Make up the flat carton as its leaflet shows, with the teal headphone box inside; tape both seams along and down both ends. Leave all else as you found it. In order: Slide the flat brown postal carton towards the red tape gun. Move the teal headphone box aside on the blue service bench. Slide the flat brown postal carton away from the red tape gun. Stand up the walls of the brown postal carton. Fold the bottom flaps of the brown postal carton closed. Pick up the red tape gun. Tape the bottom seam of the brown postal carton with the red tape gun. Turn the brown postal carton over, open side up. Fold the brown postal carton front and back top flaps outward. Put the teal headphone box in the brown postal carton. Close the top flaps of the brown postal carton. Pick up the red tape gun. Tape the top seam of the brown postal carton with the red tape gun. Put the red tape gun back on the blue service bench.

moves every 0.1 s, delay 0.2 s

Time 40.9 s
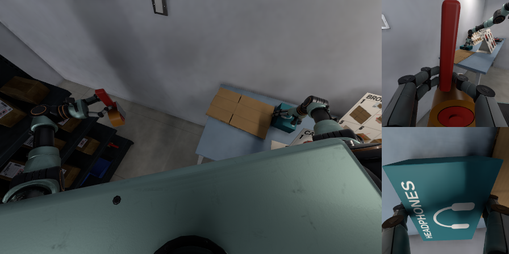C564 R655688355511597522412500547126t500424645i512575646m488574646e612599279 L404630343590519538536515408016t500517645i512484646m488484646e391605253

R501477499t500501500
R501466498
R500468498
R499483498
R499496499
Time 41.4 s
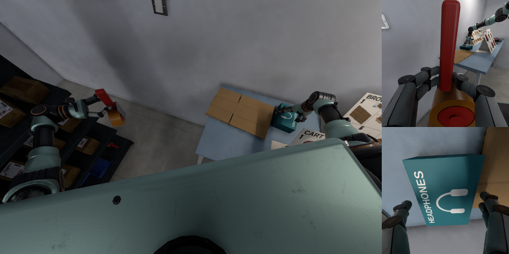C564 R655677355512597522412500547126t500425645i512574646m488574646e617595274 L404630343591519538536515408016t500517645i512484646m488484646e391605253

hold
hold
hold
hold
R500498497
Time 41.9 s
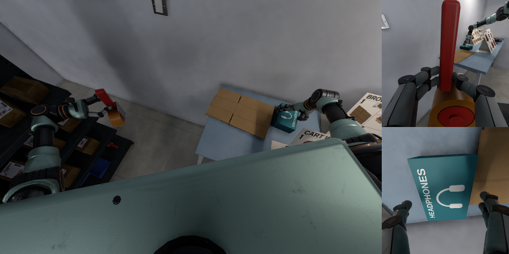C564 R655676355511597522412500547126t500425645i512574646m488574646e620593272 L404630343590519538536515408016t500517645i512484646m488484646e391605253

R499498497
R499498498
hold
hold
R480491505501499498500
R460484511502498496500
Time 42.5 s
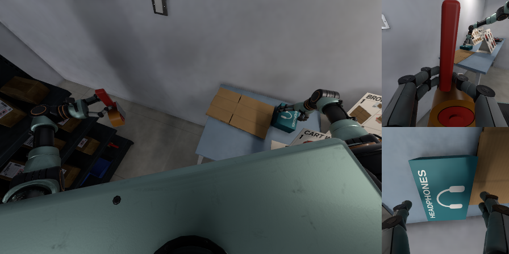C564 R655675355511597522412500547126t500425645i512574646m488574646e620593272 L403630343590519538536515408016t500517645i512484646m488484646e391605253

R450484512503497494500
R449489512504497494500
R448496513505497495500
R449505513506498496500
R450511512508499497500
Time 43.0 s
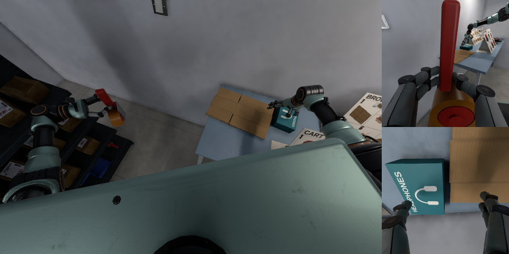C564 R637670360518595526410505544126t500425645i512574646m488574646e619596268 L404630343591519538536515408016t500517645i512484646m488484646e391605253

R450514512510499499500
R450516511510500500500
R451517510510502501500
R451518510510502502500
R454518510508502502500
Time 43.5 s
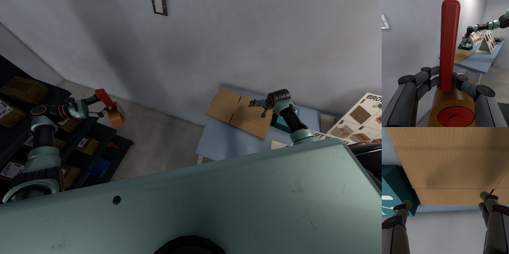C564 R610676367522589539410503543126t500425645i512574646m488574646e604611266 L404630343590519538536515408016t500517645i512484646m488484646e391605253

R472511506505501502500
hold
R501500498
R502499498500500500500
hold
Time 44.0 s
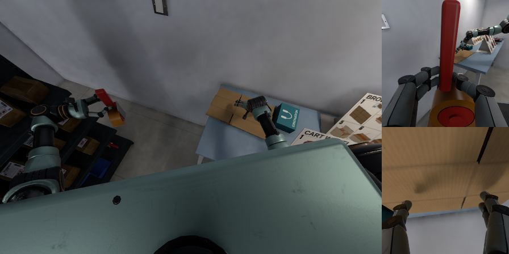C564 R593682372520585549411495545126t500425645i512574646m488574646e589620265 L404630343591519538536515408016t500517645i512484646m488484646e392605253

hold
hold
hold
R501500499
R502500499
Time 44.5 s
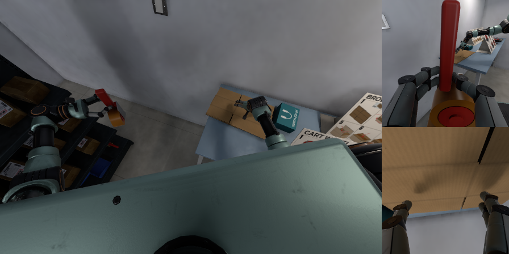C564 R592682372521585549411495545126t500425645i512574646m488574646e589620265 L404630343590519538536515408016t500517645i512484646m488484646e391605253

hold
hold
hold
R499492503
R500487506499500501500
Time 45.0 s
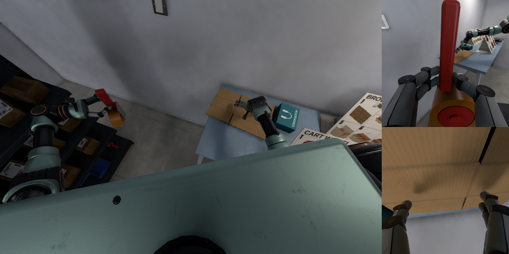C564 R593683372520585549411495545126t500425645i512574646m488574646e589620265 L404630343591519538536515408016t500517645i512484646m488484646e391605253

R508498505498504501500
R516514501497509501500
R513522499
R505521499500503501500
R501517498
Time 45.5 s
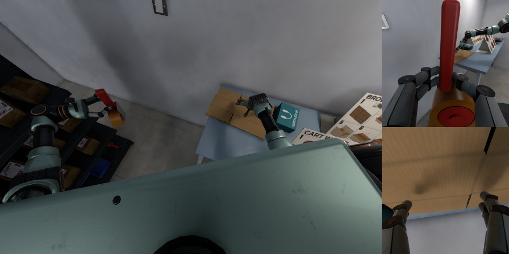C564 R596684374523587544415496552126t500425645i512574646m488574646e588619269 L404630343590519538536515408016t500517645i512484646m488484646e391605253

R500513498
R500510498t500500501
R500511497499500500500i500500501
R498511492
R495511485497500501500t500502501
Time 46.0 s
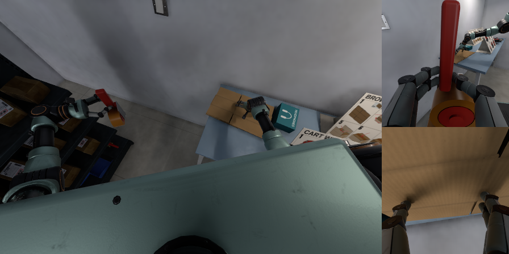C564 R597689376523586546415495553126t500423645i512574646m488574646e586620272 L404630343591519538536515408016t500517645i512484646m488484646e392606254

R490511476496500502500
R485511467496500503500t500504502i500496502
R482510460495499503500t500505502i500494502
R480510457494499503500i500492503
R480510457495499502500t500506502i500491503
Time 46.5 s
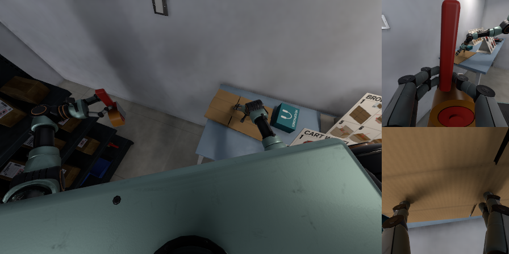C564 R592690367522587544415495552126t500422645i512579645m488574646e586621265 L404630343591519538536515408016t500517645i512484646m488484646e392605254

R479510456495499502500i500490504
R478510455494499503500t500507502i500489504
R478510454494498503500t500507503i500488505
R478510453494498503500t500508503i500487505
R479510454494499503500i500487505
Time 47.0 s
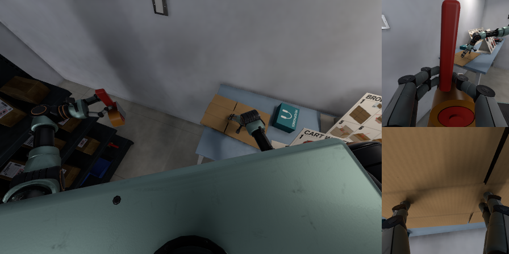C564 R580690348518591538413496549126t500423644i512579644m488574646e585623250 L404630343591519538536515408016t500517645i512484646m488484646e392605254

R479510455494499503500t500508503i500486505
R479510455494499502500i500486505
R479511455494499502500t500508503i500485505
R479511454494499503500i500486505
R482511460495499503500t500509504i500486505
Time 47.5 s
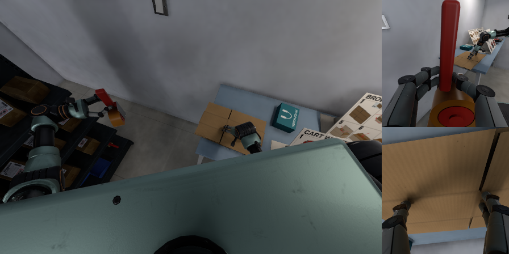C564 R568690327514594532412497547126t500424645i512576646m488574646e580623234 L404630343591519538536515408016t500517645i512484646m488484646e392605254

R484511464495499502500
R489511472495499501500i500486505
R493511478t500510504
R498511486
hold
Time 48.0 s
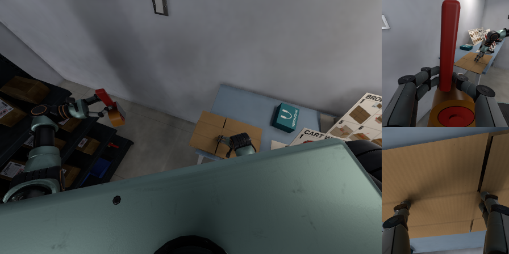C564 R559690313511595528411498545126t500423645i512575646m488574646e570621220 L404630343591519538536515408016t500517645i512484646m488484646e392605254

Rt500511504
hold
R501510492i500486505
R500507491497501502500t500511504i500485505
R500505490496501502500
R498504487495500502500t500511503
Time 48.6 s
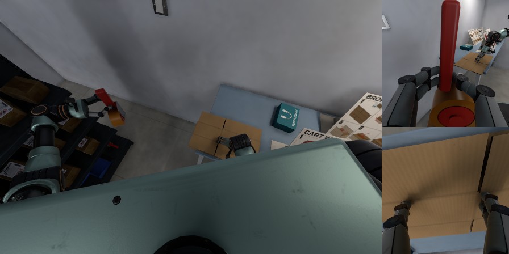C564 R559690311511596527411498545126t500424645i512575646m488574646e568621218 L404630343591519538536515408016t500517645i512484646m488484646e392605254

R496504483495500502500t500511503
R494505478495500503500i500486504
R494506475494500503500t500507502
R494506474493500503500t500506502i500488503
R494506476494500502500t500505502
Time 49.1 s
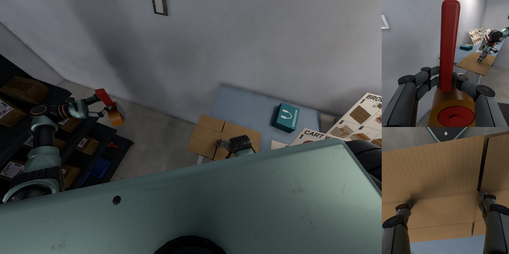C564 R556689305508598521411498545126t500429647i512572648m488574646e568620216 L404630343591519538536515408016t500517645i512484646m488484646e392605254

R495506478495501502500t500504502i500491503
R496506481495501502500i500492502
R498506487t500503501i500493502
R500506492i500494502
Rt500502501i500495502
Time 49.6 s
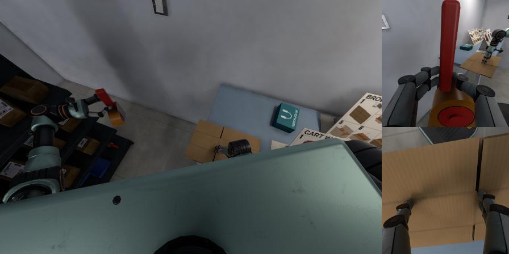C564 R553689296505599513411499546126t500428647i512570648m488574646e564618211 L404630343591519538536515408016t500517645i512484646m488484646e392605254

Rt500502501i500496502
R501505495t500505500i500495500m500495501 L503498499
R502498497t500510499i500491498m500487500 L508499503500501500500
R503489500 L513500507499502501500
R503475502t500510499i500490499m500489499 L516500510499503501500
R502467499499499500500t500507500i500489500m500489500 L516501510
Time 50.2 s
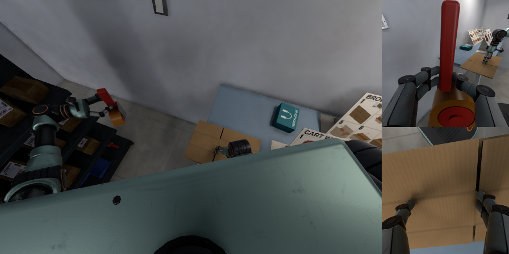C564 R553689295505599511411499546113t500434646i512564647m488565647e564617211 L405630344591519537535515407016t500517645i512484646m488484646e392606254

R500480484494499500500t500506500i500488500m500488500 L516501509500502501500
R501497469489498499500t500506500i500488500m500487500 L515501508500503501500
R511507462488498499500t500506500i500488500m500488500 L515501508499503501500
R521509463491498500500t500507500i500488500m500488500 L515501508499502501500
R519511461495497502500t500508500i500488500m500488500 L517500509499502501500
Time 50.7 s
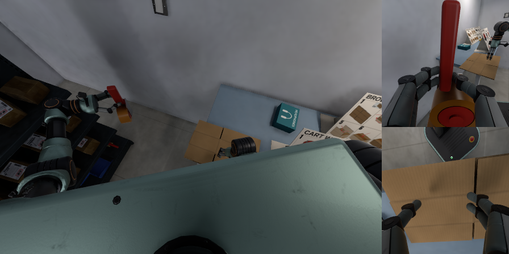C564 R553680287505600501410504544085t500445646i512547647m488547646e564616209 L413632349592521532530514406016t500517645i512484646m488484646e397606261

R508512460499497504500t500509500i500488500m500488500 L518500509500503501500
R490511462504496506500t500510500i500488500m500488500 L516501509500503501500
R478508466508496507500t500509500i500490500m500490500 L514502509499502501500
R478505470511496507500t500510500i500495500m500495500 L513502508499502501500
R485502475511496507500t500512500i500497500m500497500 L513501508499502501500
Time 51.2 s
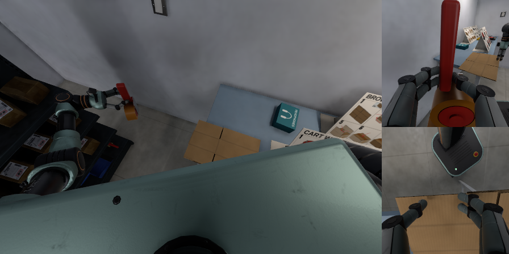C564 R555686268499600499408500538055t500457646i512530647m488530647e572605196 L421633355593522528525514404016t500517645i512484646m488484646e401605268

R495500485508498504500t500512500m500498500 L510499505
R501500495t500505499i500494499m500494499
R502500499501500501500t500514495i500487496m500487496
Rt500504499i500498500m500498500
R500500499t500501501i500504501m500504501
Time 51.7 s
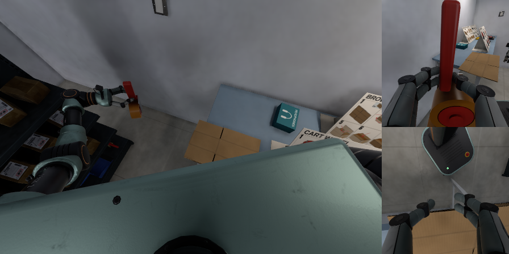C564 R550687260492599512407489534034t500471645i512523646m488523646e564592184 L425634358594523526523513404016t500517645i512484646m488484646e405604273

Rt500496502
hold
B498497496
B490489483
B480477465
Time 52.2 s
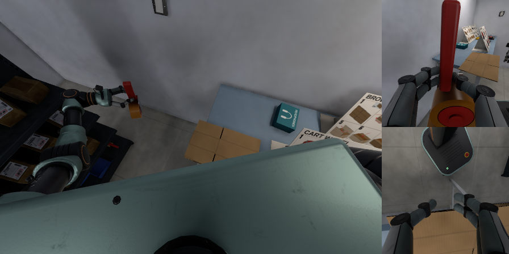C564 R550687260492599512407488533033t500474645i512524646m488524646e565592184 L425634358594523526523513404016t500517645i512484646m488484646e405604273

B470467448
B464461438
B461459435
B465461440
L495500499500500499500 B471468450
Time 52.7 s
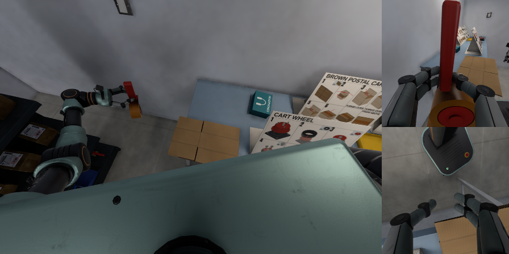C564 R550687259491599511407488534033t500474645i512525646m488524646e564592186 L426634357594524525523513404016t500517645i512484646m488484646e401605270

B482480468
B492491484
B504495493
B515491490
B525482482
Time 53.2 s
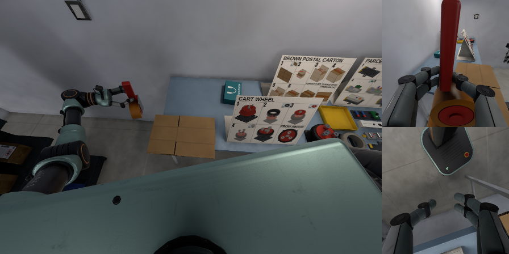C564 R548687261491599512407487533033t500474645i512525646m488524646e563592185 L424634358594523526523513404016t500517645i512484646m488484646e403604274

B534473475
B541465469
B545460464
B549457460
B550458460
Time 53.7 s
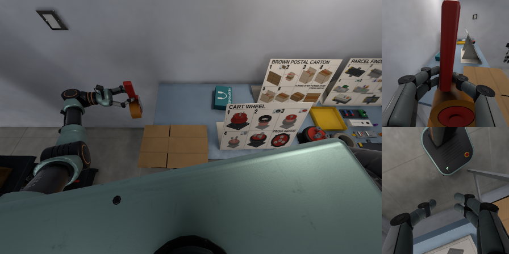C564 R550687261492599512407488533033t500474645i512525646m488524646e565592182 L426634358594523525523513404016t500517645i512484646m488484646e403604269

B549458461
B546461464
B542465467
B536470471
B526478478
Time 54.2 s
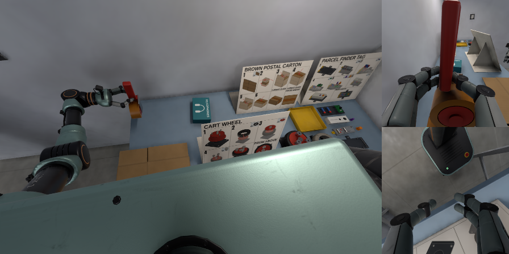C564 R550687260492599512407488534033t500474645i512525646m488524646e564592181 L425634357594523525523513403016t500517645i512484646m488484646e403604268

B517486486
B508493493
hold
hold
hold
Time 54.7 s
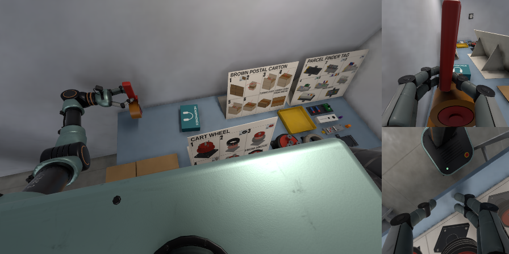C564 R549687259491599511407488533033t500474645i512525646m488524646e564591182 L425634357594523525523513403016t500517645i512484646m488484646e404604271

hold
hold
hold
hold
hold
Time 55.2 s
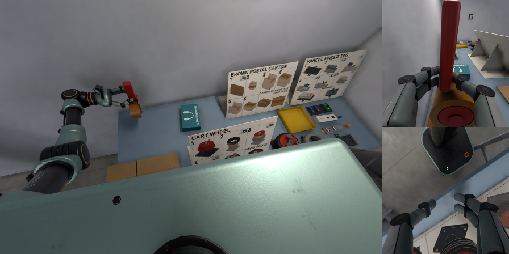C564 R550687260492599512407488533033t500474645i512525646m488524646e565592183 L425634358594523525523513404016t500517645i512484646m488484646e405604273

hold
hold
L499510499500500501500
L498521499500501502500
L504521494502505507500
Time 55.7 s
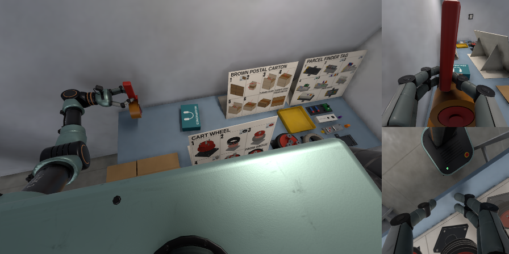C564 R550687260492599512407488533033t500474645i512525646m488524646e565592184 L425634358594523525523513404016t500517645i512484646m488484646e405604273

L512513489504509512500
L515512485505510515500
L516513485506511515500
L515514485506511515500
L514515485506511515500
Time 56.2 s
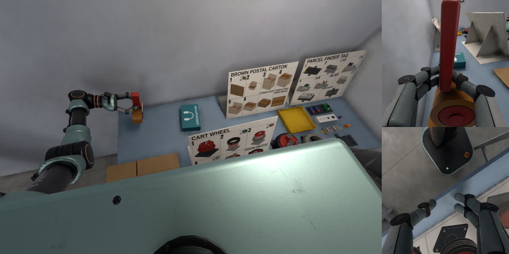C564 R550687260492599512407488533033t500474645i512525646m488524646e565592183 L429645353591538516508521403016t500517645i512484646m488484646e407605273

L512517485506511515500
L511517485505511514500
L509516485505511515500
L508514485506511515500t500481492m500516494
L506514484506512515500
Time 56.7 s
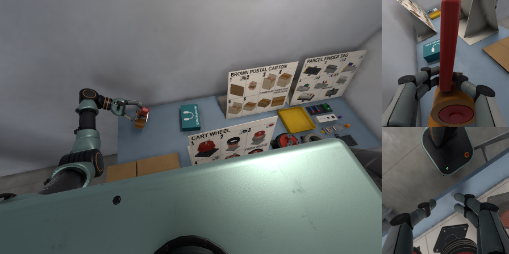C564 R550687260492599512407488533033t500474645i512525646m488524646e565592184 L435655345580559504482530406016t500517645i512484646m488484646e413611269

L505514484506512515500
L504514485505511515500
L503514485505511515500
L501515486505511515500i500511497m500514494
L499515486505511515500
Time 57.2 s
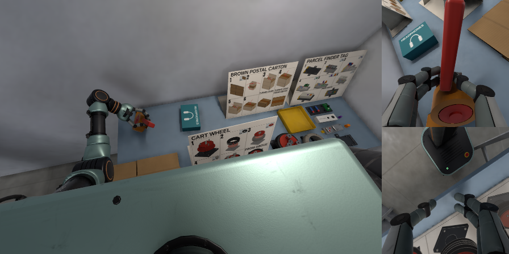C564 R550687260492599512407488533033t500474645i512525646m488524646e565592184 L437664338562579496455531416016t500518645i512485645m488484646e420617263

L497515487505511514500
L496516486506511515500
L494516488506511515500
L494516488505510515500t500482492i500510497m500513495
L492516489505511515500
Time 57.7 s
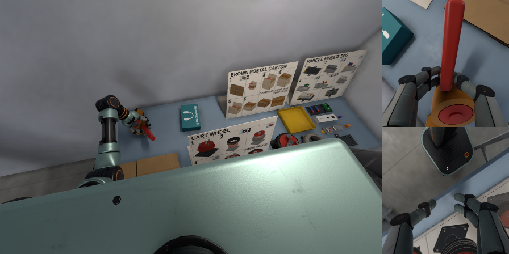C564 R550687260492599512407488534033t500474645i512525646m488524646e565592184 L435673331538592496432525431016t500518645i512485646m488484646e428622257

L491516490506511515500
L489516491506511515500
L488516491505511515500
L486515492505510515500
L487514494505509514500
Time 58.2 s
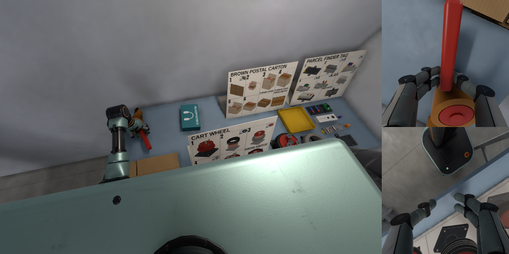C564 R549687260492599512407488533033t500474645i512525646m488524646e565592184 L429683326512599501415511449017t500518645i512485646m488484646e436625249

L492509496504506509500
hold
hold
L500499499500500500500
Lt500487495i500508498m500510497
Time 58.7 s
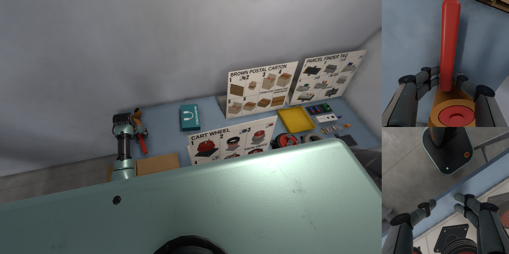C564 R549687260492599512407488533033t500474645i512525646m488524646e565592184 L424688324496600506409499459016t500518645i512484646m488484646e441627243

Lt500495498i500503499m500503499
Lt500501500i500499500m500499500
L500500500t500502500i500498500m500498500
Lt500503500i500497500m500497500
Lt500504500i500496500m500496500
Lt500510500i500489500m500490500
Lt500508500
Li500493500m500493500
Lt500502500
